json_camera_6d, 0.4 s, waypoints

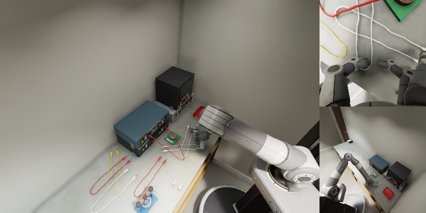R 276 268 1192, -20 70 69, -4 -71 71, 21, tips 0 -23 158, 30 124 157, 0 21 160, -30 122 159. Base. Camera 1017, -1 -75 -67
{"arm": {"position": [0.276, 0.268, 1.192], "rotation": [-0.979, -0.115, -0.165, -0.036, -0.706, 0.707], "gripper": 0.021, "thumb": [0.000, -0.023, 0.158], "index": [0.030, 0.124, 0.157], "middle": [0.000, 0.021, 0.160], "ring": [-0.030, 0.122, 0.159]}, "base": [0.000, 0.000, 0.000]}

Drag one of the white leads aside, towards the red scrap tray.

{"arm": {"position": [0.280, 0.281, 1.204], "rotation": [-0.979, -0.117, -0.166, -0.036, -0.707, 0.706], "gripper": 0.021, "thumb": [0.000, -0.024, 0.158], "index": [0.030, 0.124, 0.157], "middle": [0.000, 0.021, 0.160], "ring": [-0.030, 0.125, 0.156]}, "base": [0.000, 0.000, 0.000]}
